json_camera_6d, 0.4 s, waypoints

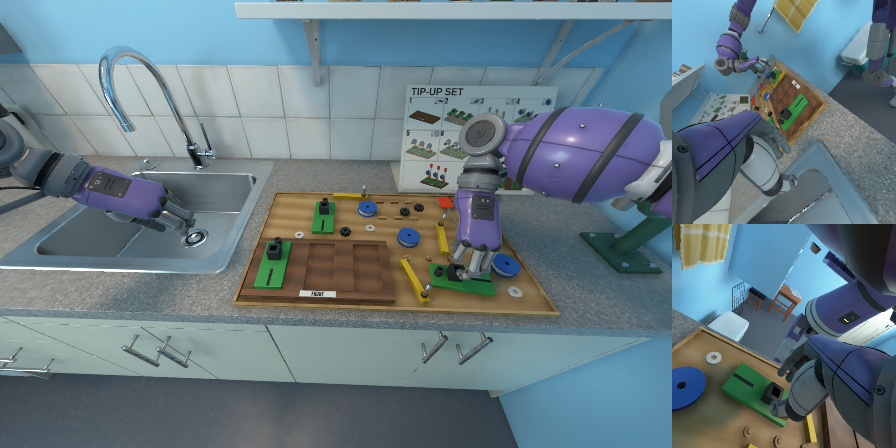R 248 71 435, 0 72 70, -17 68 -71, 36, tips 15 21 124, 24 73 125, 6 72 125, -10 41 66. L -319 6 434, 2 44 90, -100 -1 2, 33, tips 15 -23 124, 24 -71 126, 7 -71 125, -10 -40 66. Base. Head 2 44. Camera 423, 0 -72 -69
{"right": {"position": [0.248, 0.071, 0.435], "rotation": [0.985, 0.121, -0.124, -0.173, 0.685, -0.708], "gripper": 0.036, "thumb": [0.015, 0.021, 0.124], "index": [0.024, 0.073, 0.125], "middle": [0.006, 0.072, 0.125], "ring": [-0.010, 0.041, 0.066]}, "left": {"position": [-0.319, 0.006, 0.434], "rotation": [-0.018, 0.899, -0.437, -1.000, -0.009, 0.023], "gripper": 0.033, "thumb": [0.015, -0.023, 0.124], "index": [0.024, -0.071, 0.126], "middle": [0.007, -0.071, 0.125], "ring": [-0.010, -0.040, 0.066]}, "base": [0.000, 0.000, 0.000], "head": [0.036, 0.766]}

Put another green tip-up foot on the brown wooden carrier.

{"right": {"position": [0.247, 0.079, 0.441], "rotation": [0.985, 0.122, -0.124, -0.174, 0.685, -0.707], "gripper": 0.037, "thumb": [0.015, 0.021, 0.124], "index": [0.024, 0.072, 0.125], "middle": [0.006, 0.072, 0.125], "ring": [-0.010, 0.041, 0.065]}, "left": {"position": [-0.319, 0.006, 0.434], "rotation": [-0.018, 0.899, -0.438, -1.000, -0.009, 0.023], "gripper": 0.033, "thumb": [0.015, -0.023, 0.124], "index": [0.024, -0.070, 0.126], "middle": [0.007, -0.071, 0.125], "ring": [-0.010, -0.041, 0.065]}, "base": [0.000, 0.000, 0.000], "head": [0.035, 0.766]}
